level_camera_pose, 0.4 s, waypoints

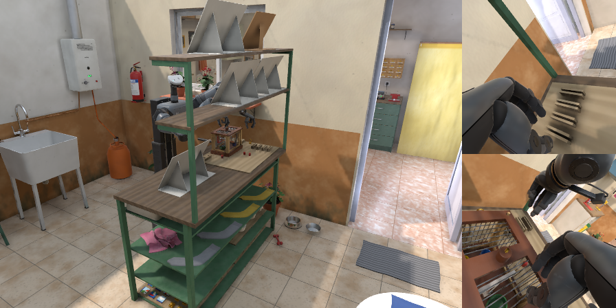R -66 691 2446, 1 100 1, 100 -1 2, 23, tips 17 29 122, 25 68 124, 6 69 123, -13 40 66. L 166 727 2532, 0 100 0, -92 0 -40, 29, tips 17 -24 123, 26 -70 124, 6 -69 125, -13 -40 66. Base. Camera 1857, 0 36 93, 100 0 0
R484673861501600501600499502023t500500500i500500500m500500500r500500500 L541682883500600500408500460029t500500500i500500500m500500500r500500500 B500500500

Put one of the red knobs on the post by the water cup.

R475686838501600501600499502028t500496501i500501501m500501500r500500501 L536701870500600500426500433029
